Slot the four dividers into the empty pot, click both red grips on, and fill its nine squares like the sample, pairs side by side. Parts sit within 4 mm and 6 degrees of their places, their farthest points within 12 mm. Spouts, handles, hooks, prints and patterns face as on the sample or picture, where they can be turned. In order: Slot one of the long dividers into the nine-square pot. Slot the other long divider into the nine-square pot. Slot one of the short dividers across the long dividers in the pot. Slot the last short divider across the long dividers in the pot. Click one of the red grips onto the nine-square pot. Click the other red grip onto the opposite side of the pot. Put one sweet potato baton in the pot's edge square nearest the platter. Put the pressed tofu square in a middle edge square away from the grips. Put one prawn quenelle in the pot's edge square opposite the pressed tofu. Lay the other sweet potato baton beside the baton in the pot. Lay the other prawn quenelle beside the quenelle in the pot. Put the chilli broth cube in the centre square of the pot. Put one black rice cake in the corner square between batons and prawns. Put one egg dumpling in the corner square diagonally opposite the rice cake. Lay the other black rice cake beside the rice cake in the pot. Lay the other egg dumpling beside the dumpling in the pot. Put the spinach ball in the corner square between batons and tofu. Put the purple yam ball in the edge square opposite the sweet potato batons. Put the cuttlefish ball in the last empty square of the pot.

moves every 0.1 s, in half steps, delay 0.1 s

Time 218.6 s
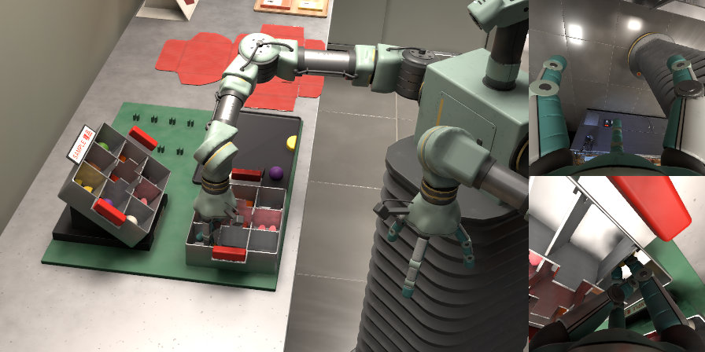C536 R485802597500600497401499489029t500534630i513512655m486508655e508718661 L580737513500600500446500584142t500582647i571459647m429459647e642694482

R502498502m497500501
Rm497500501
Rm497501501
Rm499500500
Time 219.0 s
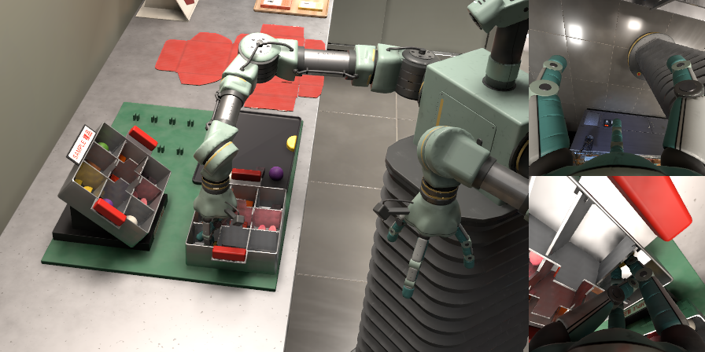C536 R485802597500600497401499490030t500534630i513512655m485507655e508718661 L580737513500600500446500584142t500582647i571459647m429459647e642694482

hold
R502492502
R502484502m501499500
R502468500m499501501
R502448500m500501501
R499430504500504500500
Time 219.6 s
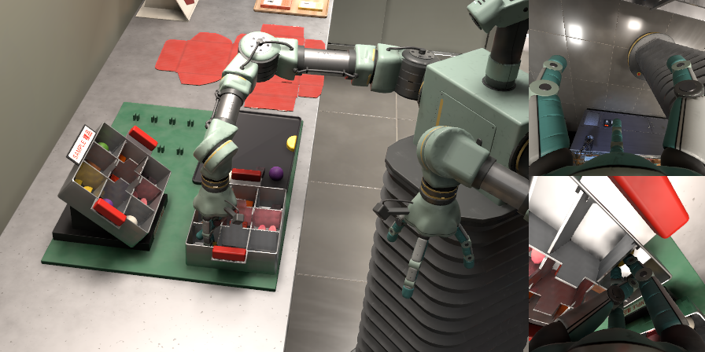C536 R485799597500600497401499490030t500534630i513512655m484508656e508716662 L580737513500600500446500584142t500582647i571459647m429459647e642694482

R494416511500514498500
R486418518502524498500m501499499
R479436524504536499500m500500499
R479460524506536499500m500500499
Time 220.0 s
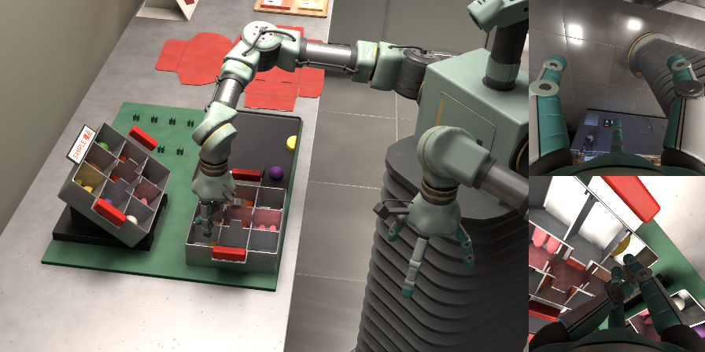C536 R484787598500600497400500497029t500534630i513512655m485508655e509709664 L580737513500600500446500584142t500582647i571459647m429459647e642694482

R483482521504530499500m499500500
R489492514504520501500
hold
hold
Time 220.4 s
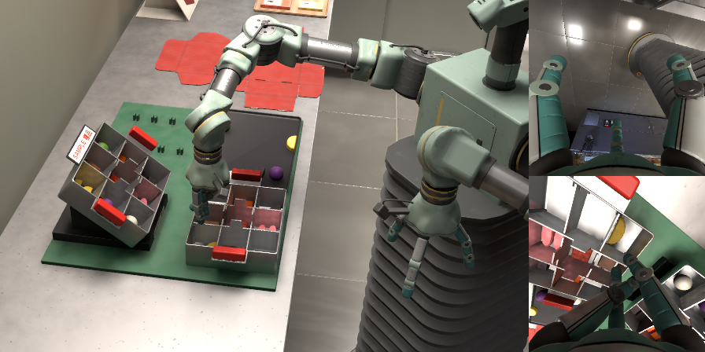C536 R481784601500600500401500513030t500534630i513512655m484508655e509708664 L580737513500600500446500584142t500582647i571459647m429459647e642694482

R502498502500502500500
R502498502
hold
hold
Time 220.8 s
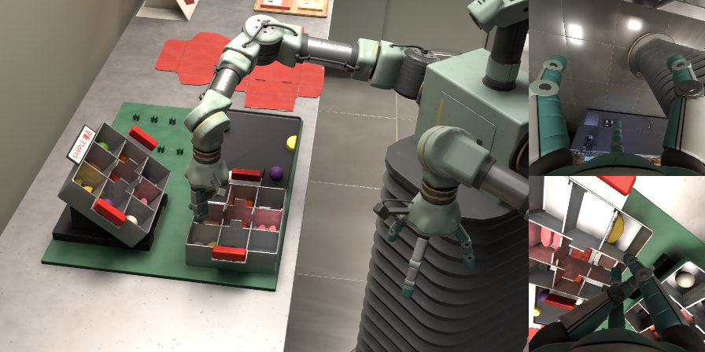C536 R481784602500600500401500514030t500534630i513512655m484508655e509708664 L580737513500600500446500584142t500582647i571459647m429459647e642694482

Rt500495504i503502501m497502501
Rt500470519i518509502m483510502
Rt500439526i538519499m464522499
Rt500413517i545521494m453528492
Rt500415498i542521489m460524489
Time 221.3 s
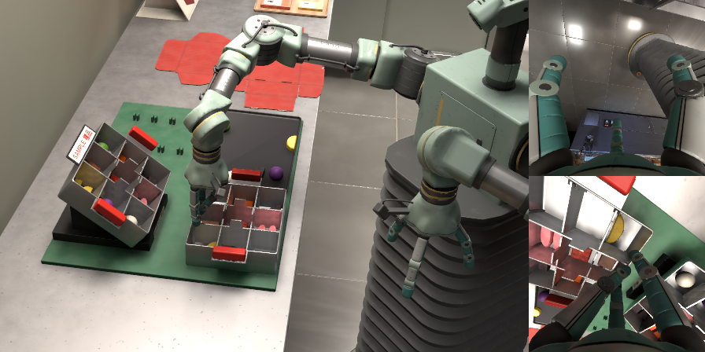C536 R481784602500600500401500514049t500490654i537524657m462521657e509708665 L580737513500600500446500584142t500582647i571459647m429459647e642694482

Rt500445491m475515491
Rt500473491
hold
hold
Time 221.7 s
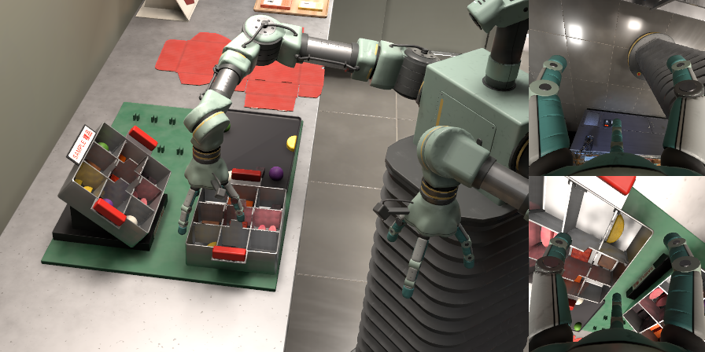C536 R481784602500600500401500514142t500420647i570541647m430540647e509708665 L580737513500600500446500584142t500582647i571459647m429459647e642694482

R504484503500502500500t500508500i493496500m507496500
R505472507500508500500t500515500i490494500m510494500
R510458519500524500500t500512500i490494500m509495500
R518456532500542500500t500508499i491494499m508495499
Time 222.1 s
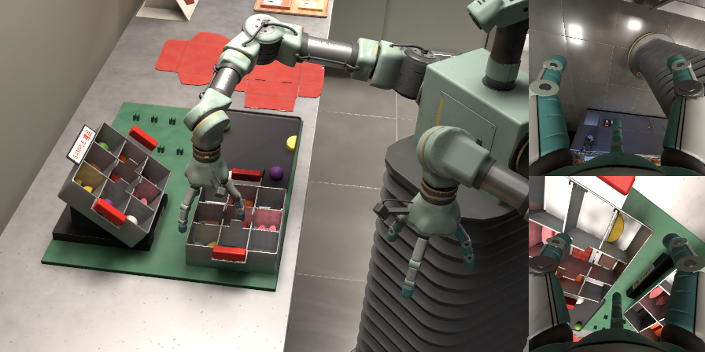C536 R481782602500600500401500516127t500430647i562536647m438536647e509707666 L580737513500600500446500584142t500582647i571459647m429459647e642694482

R525462548500564500500t500504500i491494500m509495500
R530476561500580500500t500504500i490494500m509495500
R533490568500590500500t500505500i490494500m510495500
R534500570500594500500t500507500i490494500m509495500
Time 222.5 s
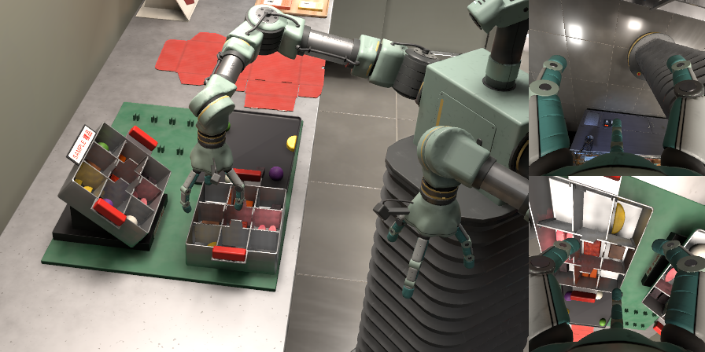C536 R484777609500600500412500548106t500436647i551529647m448530647e511705675 L580737513500600500446500584142t500582647i571459647m429459647e642694482

R534504570500594500500t500508500i490494500m509495500
R534506570500596500500t500508500i490494500m510494500
R534506570500596500500t500508500i490494500m510494500
R536506571500596500500t500508500i489494500m510494500
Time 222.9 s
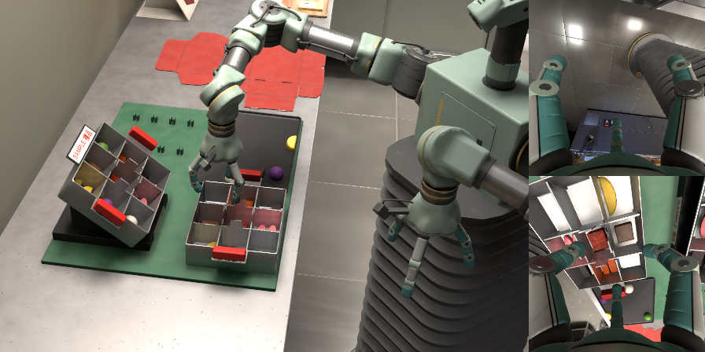C536 R489778620500600500447500585081t500446647i539522647m459524647e514707687 L580737513500600500446500584142t500582647i571459647m429459647e642694482

R536508571500596500500t500508500i489494500m511494500
R536508571500596500500t500511500i490494500m511494500
R535508569500596500500t500512500i495497500m505497500
R535506569500596500500t500512500i496498500m505497500
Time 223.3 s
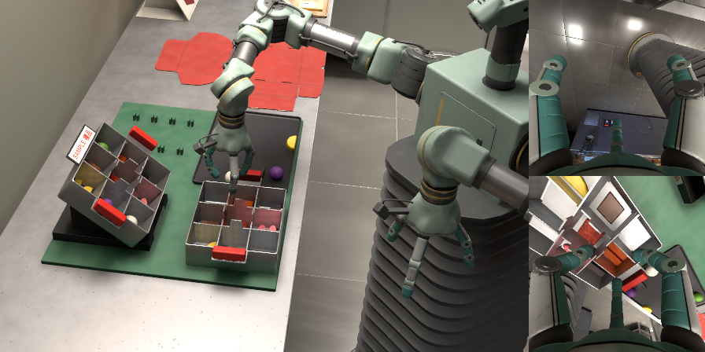C536 R494780631499600500496500600055t500458647i527515647m472517647e518711699 L580737513500600500446500584142t500582647i571459647m429459647e642694482

R534506570500596500500t500512500
R536508571500596500500t500507498i489494496m512493496
R536508571500596500500t500503500i499500500m501499500
R537508569500596500500t500502500m499500500
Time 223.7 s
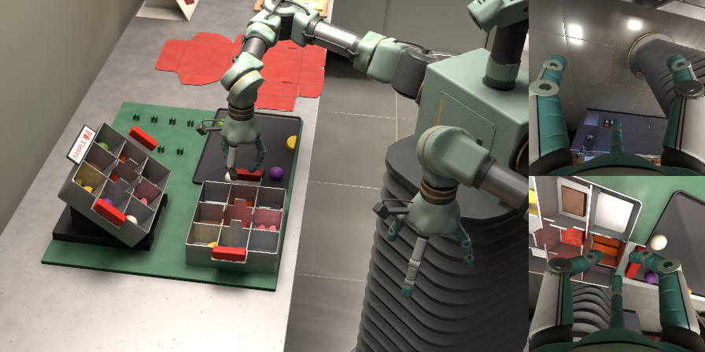C536 R499781642499600500546500589035t500470646i520512645m479512646e523715710 L580737513500600500446500584142t500582647i571459647m429459647e642694482

R534506570500596500500
R535506569500596498500
R534506570500596498500i501500500
R537508569500594500500i501500500
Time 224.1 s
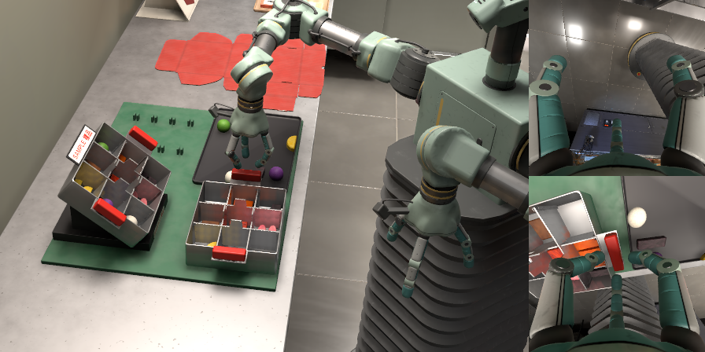C536 R504783653500600500584500554039t500472646i524514647m476514646e531719720 L580737513500600500446500584142t500582647i571459647m429459647e642694482

R536514571500594500500
R535522569500592500500
R530538561500584500500
R526550550500570500500
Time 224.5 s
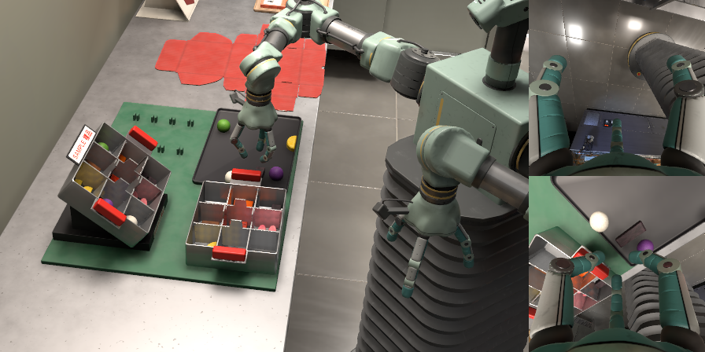C536 R509786664500600500600500507040t500472646i524514647m476514646e540723729 L580737513500600500446500584142t500582647i571459647m429459647e642694482

R520552533500548500500
R512546519500528500500
R507530508
R504516503
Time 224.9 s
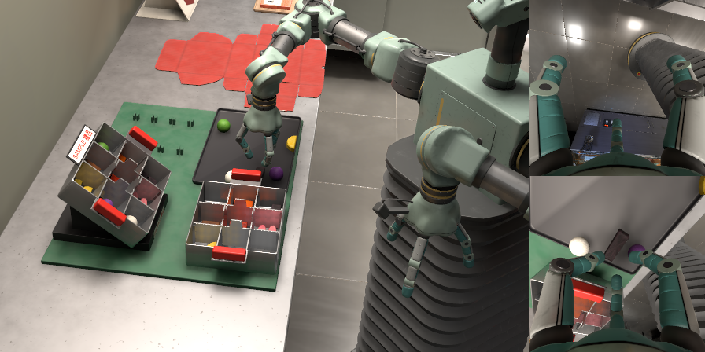C536 R512794670500600500598500480040t500472646i524514647m476514646e544725732 L580737513500600500446500584142t500582647i571459647m429459647e641694482

hold
hold
hold
hold
hold
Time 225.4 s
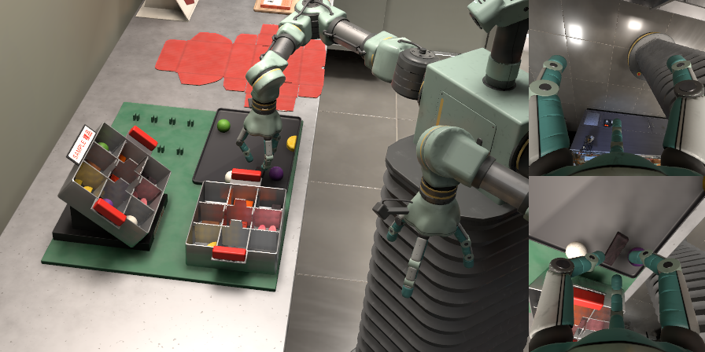C536 R512795670500600500598500479040t500472646i524514647m476514646e544725732 L580737513500600500446500584142t500582647i571459647m429459647e641694482

R503498496
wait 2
R504496499
R504496499
hold
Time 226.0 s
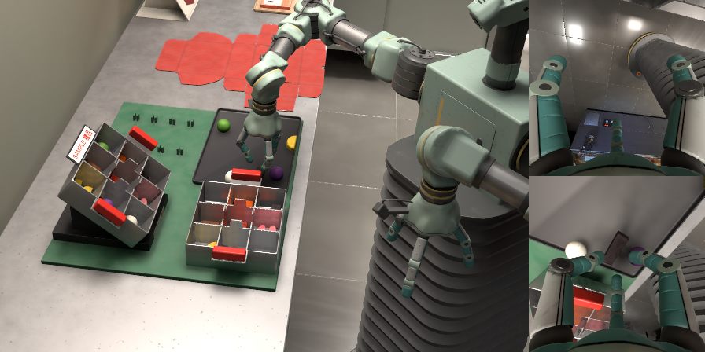C536 R512795669500600500598500479040t500472646i524514647m476514646e543725732 L580737513500600500446500584142t500582647i571459647m429459647e642694482

hold
R502508500
R502520500500502500500
R502542500
R502554500
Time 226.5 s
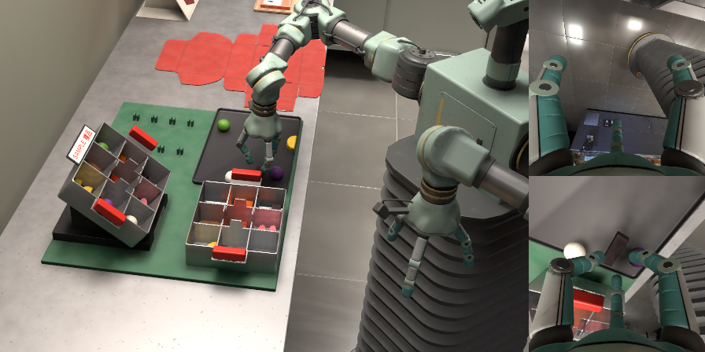C536 R512798669500600500598500479040t500472646i524514647m476514646e543725731 L580737513500600500446500584142t500582647i571459647m429459647e642694482

R502554500
R502542500
R504526501
hold
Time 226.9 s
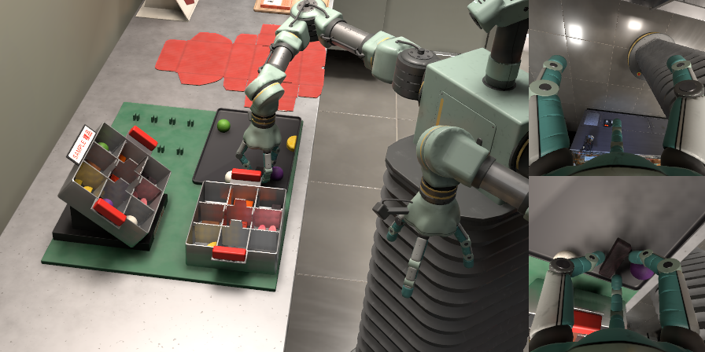C536 R512805669500600500598500478040t500472646i524514647m476514646e542726730 L580737513500600500446500584142t500582647i571459647m429459647e642694482

hold
R502498498
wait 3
Rt500504500i496498500m503498500
Rt500505500i495497500m504498500
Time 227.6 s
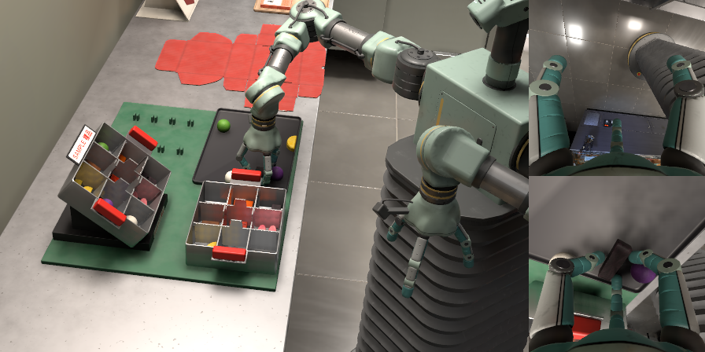C536 R512806669500600500598500478040t500472646i524514647m476514646e541726730 L580737513500600500446500584142t500582647i571459647m429459647e642694482

Rt500505500m504498500
Rt500501500i499499500m501500500
Rt500503499i496498498m504498498
hold
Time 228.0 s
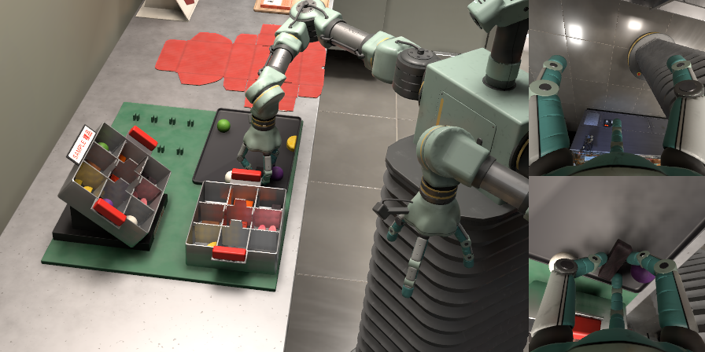C536 R512806669500600500598500478033t500476647i521512647m479513647e541726730 L580737513500600500446500584142t500582647i571459647m429459647e642694482

Rt500504499i495497498m504497499
Ri497497499m502497500
Ri497497499m503498499
hold
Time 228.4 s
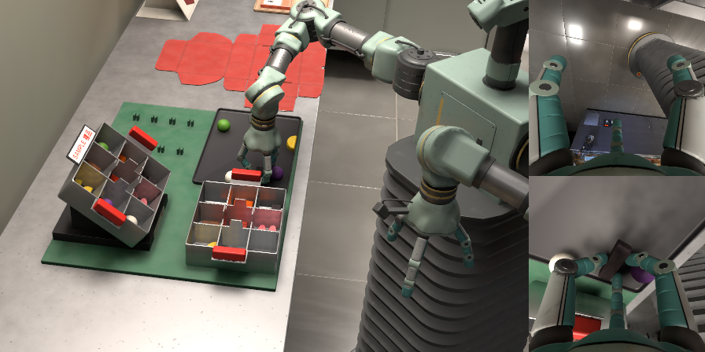C536 R512806669500600500598500478029t500477647i518511646m481511646e541726730 L580737513500600500446500584142t500582647i571459647m429459647e642694482

hold
hold
R502494500
R502484500
R502466500
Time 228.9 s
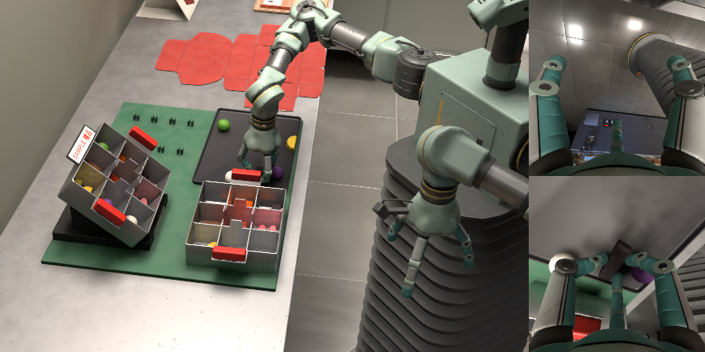C536 R512806669500600500598500478027t500477647i518511646m482511645e541726730 L580737513500600500446500584142t500582647i571459647m429459647e642694482

R504438499
R505410495
R505388475502498500500
R509376449502496500500
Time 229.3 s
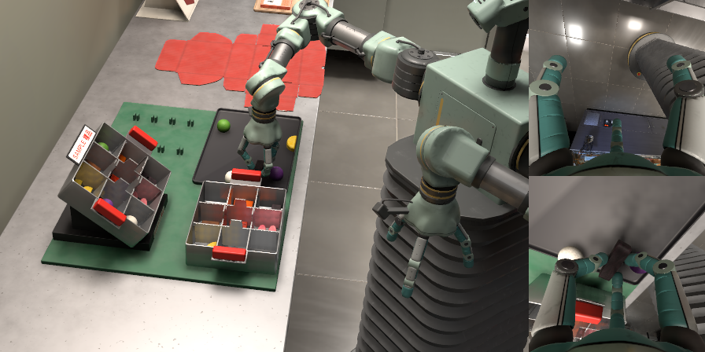C536 R512797669500600500598500478027t500477647i518511646m482511645e543725731 L580737513500600500446500584142t500582647i571459647m429459647e642694482

R511386408500494500500
R513404378500490500500
R516430354500488500500t500504499m501497500e393460384
R518458346500488498500e393462367
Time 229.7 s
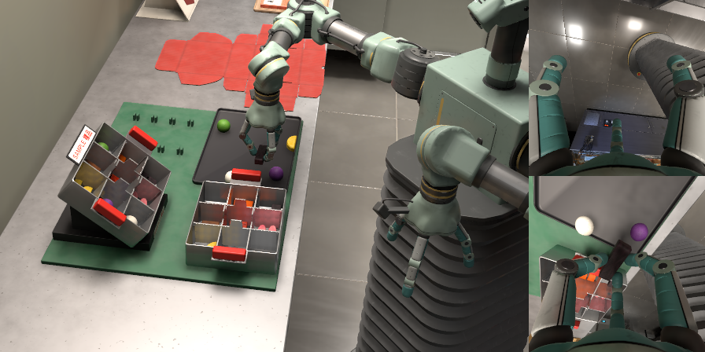C536 R513780655499600500598501482027t500477647i518511646m482511645e531720720 L580737513500600500446500584142t500582647i571459647m429459647e641694482

R517498361500490500500
R514536386500492500500t500503499m502498499
R511552427
R508550461
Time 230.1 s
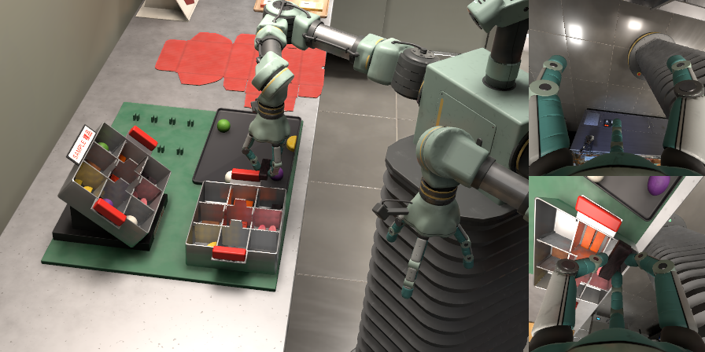C536 R515780634500600501599500487027t500477647i518511646m482511646e519718703 L580738513500600500446500584142t500582647i571459647m429459647e642694482

R505534487
R503518496
hold
hold
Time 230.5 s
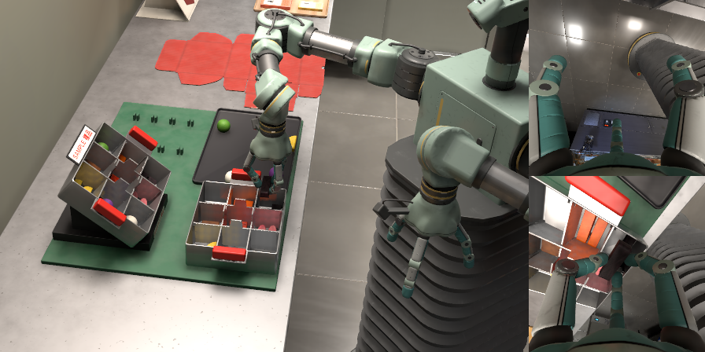C536 R516786631500600500599500488027t500477647i518511646m482511646e518720701 L580737513500600500446500584142t500582647i571459647m429459647e642694482

hold
R502498500
hold
hold
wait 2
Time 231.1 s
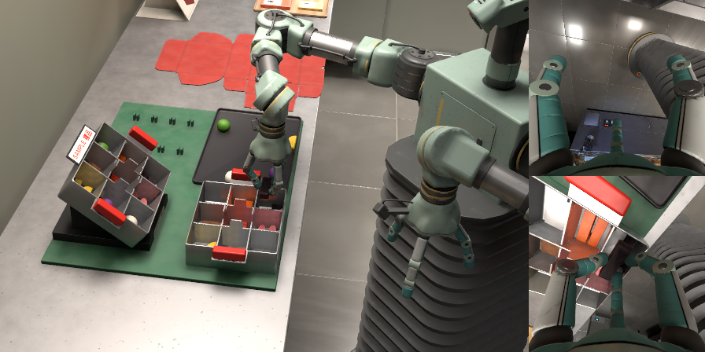C536 R516786631500600500599500488027t500477647i518511646m482511646e518720701 L580737513500600500446500584142t500582647i571459647m429459647e642694482

hold
R502498502
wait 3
R502508502500498500500
R502518502498498498500
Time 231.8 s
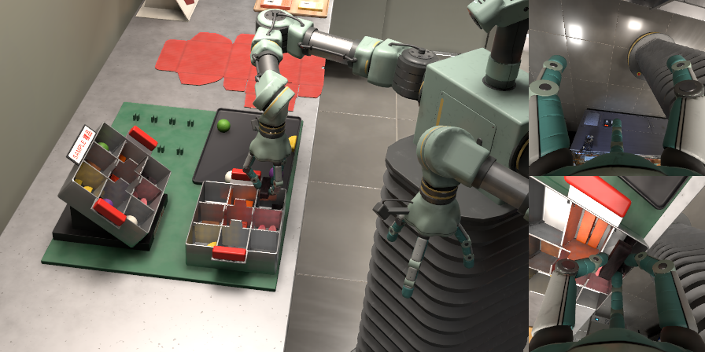C536 R515786631500600500599500488027t500477647i518511646m482511646e518721701 L580737513500600500446500584142t500582647i571459647m429459647e642694482

R502528502
R502530502498498500500
R502522500500498500500
hold
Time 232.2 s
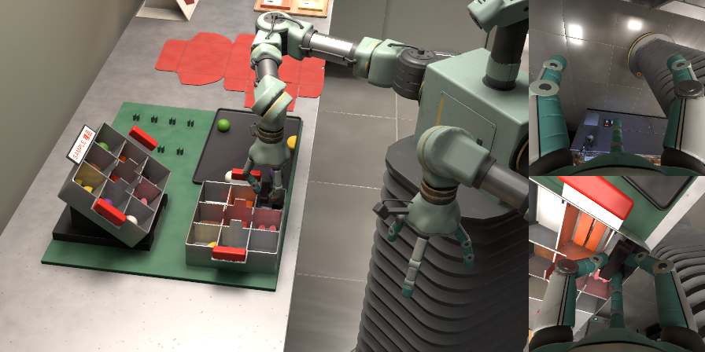C536 R515791632500600500599500490027t500477647i518511646m482511646e518723701 L580737513500600500446500584142t500582647i571459647m429459647e642694482

hold
hold
hold
Rt500502499i499499499m501500499
Rt500499500i499500500m501500500
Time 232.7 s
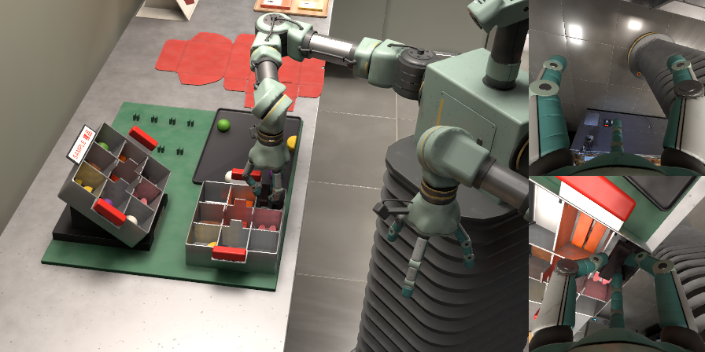C536 R515792631501600500599499490027t500477647i518511646m482511646e518723701 L580737513500600500446500584142t500582647i571459647m429459647e642694482

Rt500498500i501501500m499501500
Rt500497500i503501500m497501500
Rt500496500i504502500m496502500
Rt500496500i506503500m494502500
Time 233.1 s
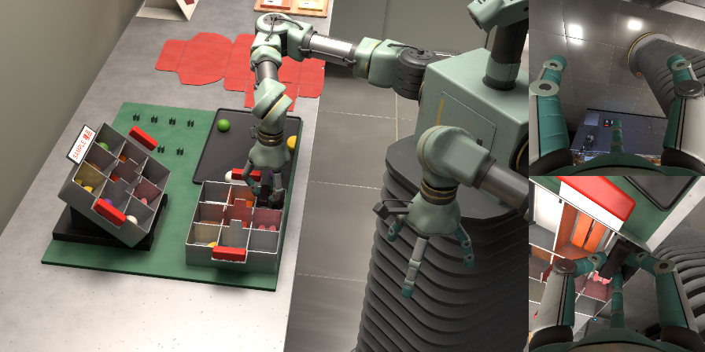C536 R515792631501600500599499490032t500474647i520512646m480512646e518723701 L580737513500600500446500584142t500582647i571459647m429459647e642694482

Rm495502501
Ri504501501
hold
hold
hold
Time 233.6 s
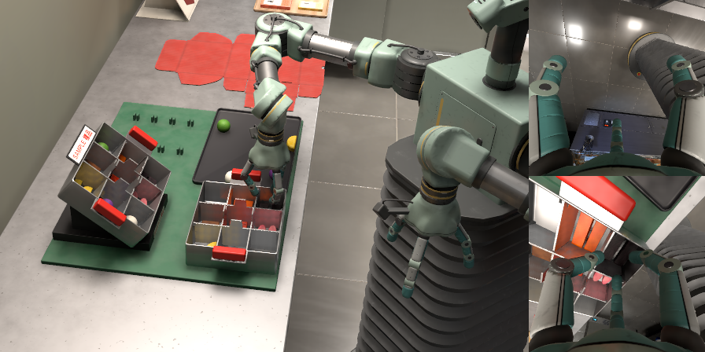C536 R515792631500600500599499490041t500471647i525514647m475514647e518723701 L580737513500600500446500584142t500582647i571459647m429459647e642694482

hold
R502492500
R502482500
R503468495
R506454483
R508454473
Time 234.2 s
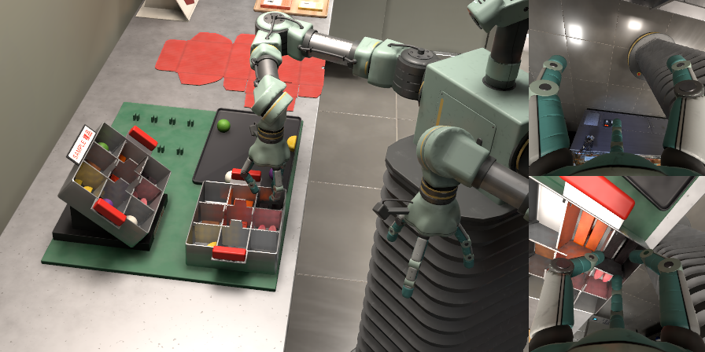C536 R515788631500600500599500490041t500471647i525514647m475514647e518722701 L580737513500600500446500584142t500582647i571459647m429459647e642694482

R508466469
R507482475
R506492483
R504496491500500502500
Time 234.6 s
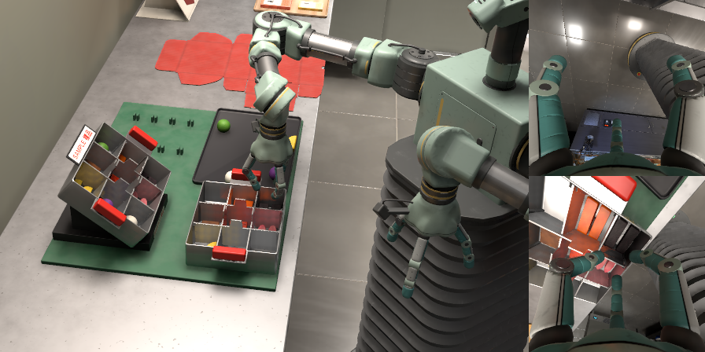C536 R516784626500600500599500490041t500471647i525514647m475514647e516720697 L580737513500600500446500584142t500582647i571459647m429459647e642694482

R503496496
hold
hold
hold
R502488502
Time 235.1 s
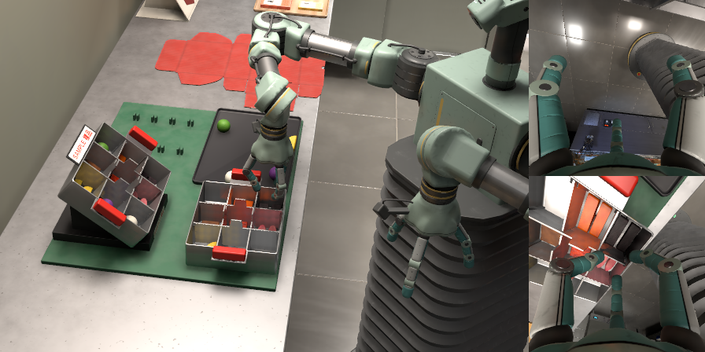C536 R516784626500600500599500490041t500471647i525514647m475514647e515720696 L580737513500600500446500584142t500582647i571459647m429459647e642694482

R502476511
R501464535
R501458566
R500466600500502500500
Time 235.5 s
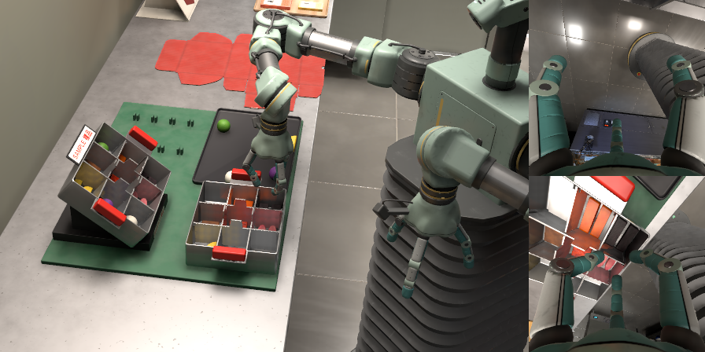C536 R516781628500600500599500490041t500471647i525514647m475514647e516719698 L580737513500600500446500584142t500582647i571459647m429459647e642694482

R498480628
R500498645
R503508654502502500500
R511514653502502500500
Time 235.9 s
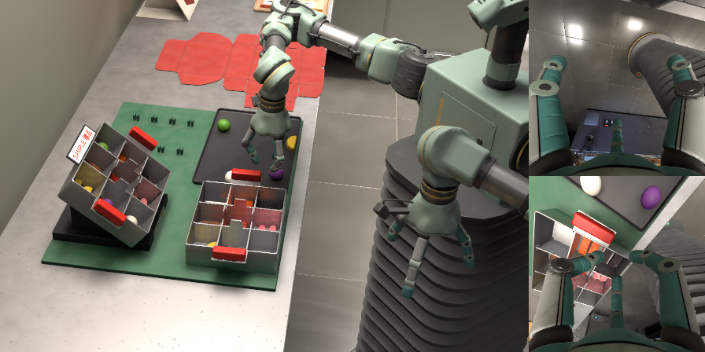C536 R515779651500600499599500489041t500471647i525514647m475514647e531720720 L580737513500600500446500584142t500582647i571459647m429459647e642694482

R519516653502504500500
R530516651
R540516649e642538591
R551516646500502500500e647540578
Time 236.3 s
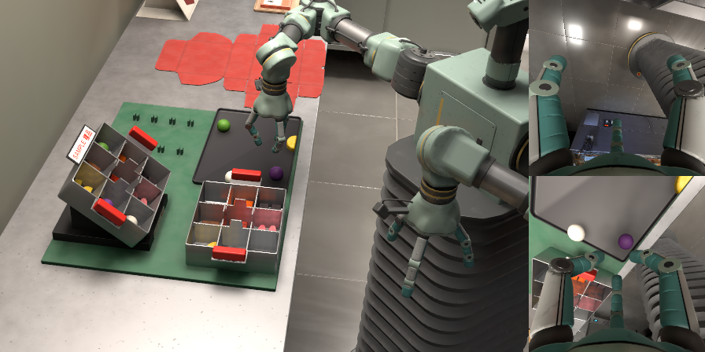C536 R518781674499600500599500487041t500471647i525514647m475514647e551725737 L580737513500600500446500584142t500582647i571459647m429459647e642694482

R562518642500502500500
R569524637
R571530631502502500500
R562542615e635514528
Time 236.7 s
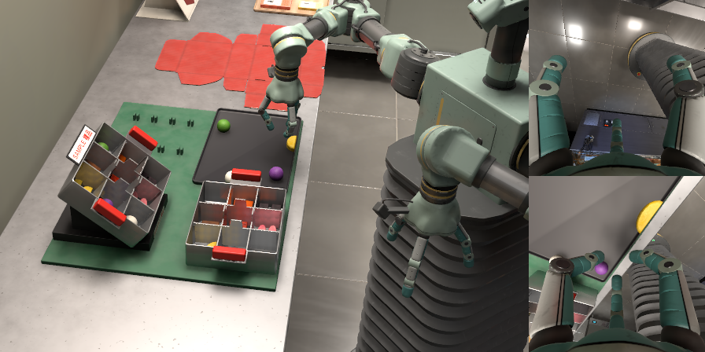C536 R528785696500600499599500486041t500471647i525514647m475514647e577730748 L580737513500600500446500584142t500582647i571459647m429459647e641694482

R552550595502502500500e611514517
R536548563e570516506
R521540535
R511526515
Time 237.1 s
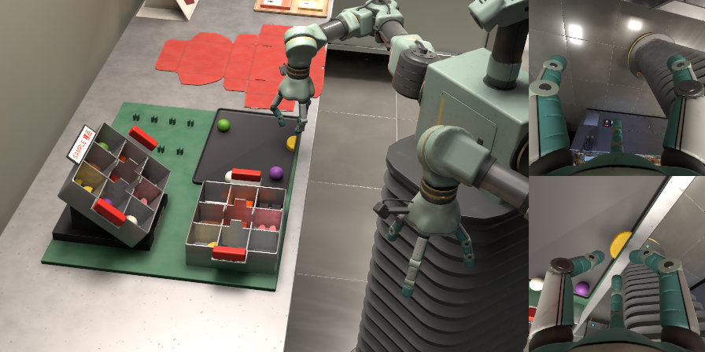C536 R534793709500600500599500486041t500471647i525514647m475514647e592732750 L580737513500600500446500584142t500582647i571459647m429459647e641694482

hold
hold
hold
R502498500
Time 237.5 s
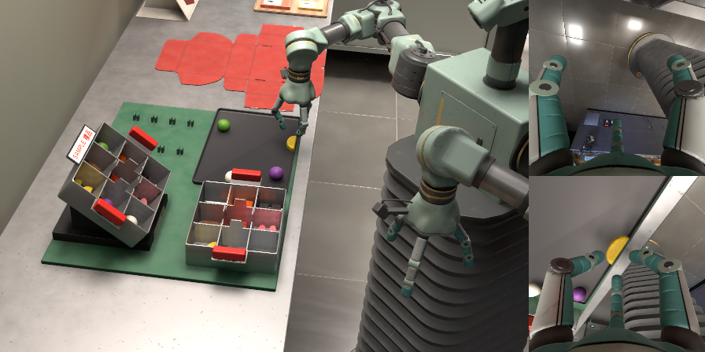C536 R535795709500600500599500486041t500471647i525514647m475514647e592733750 L580737513500600500446500584142t500582647i571459647m429459647e641694482

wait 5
R502496498
hold
hold
R502508498
R504520499500502500500
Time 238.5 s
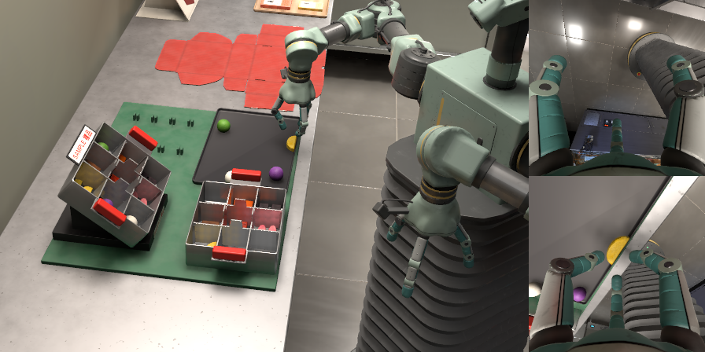C536 R534795709500600500599500486041t500471647i525514647m475514647e592733750 L580737513500600500446500584142t500582647i571459647m429459647e641694482

R504538499
R502550500
R500548500
R494538501500500500500e488518498
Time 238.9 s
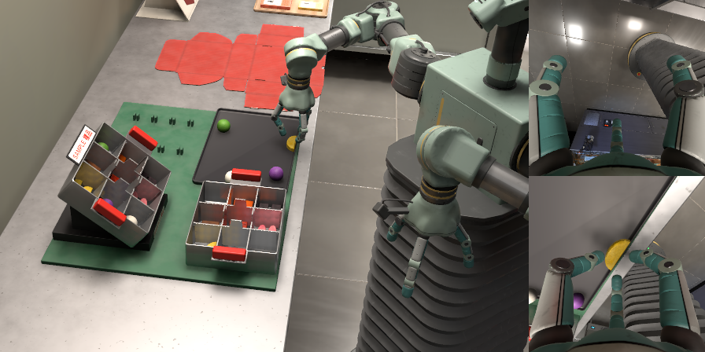C536 R534802709500600500599500485041t500471647i525514647m475514647e592734750 L580737513500600500446500584142t500582647i571459647m429459647e641694482

R489522502
R483510503
R481502504
R479498504
